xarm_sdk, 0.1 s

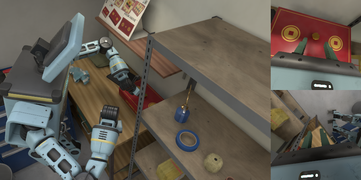R 352 -210 274, 0 0 -100, -100 -8 0, 26. L 579 260 155, 62 34 -71, 50 -87 1, 55. Base. Camera 354 -795 1182, 12 72 -68, 99 -9 9
right.set_servo_cartesian([352.3, -210.1, 274.4, 180.0, -0.2, -85.4])
right.set_gripper_position(201)
left.set_servo_cartesian([579.1, 260.1, 155.5, 179.0, -44.9, 30.4])
left.set_gripper_position(428)
base.move(0.0, 0.0, 0.0)

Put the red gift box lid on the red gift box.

right.set_servo_cartesian([352.3, -210.3, 274.6, 180.0, -0.2, -85.4])
left.set_servo_cartesian([540.3, 237.6, 169.5, 179.2, -44.9, 30.4])
base.move(-0.2, 0.1, 0.0)
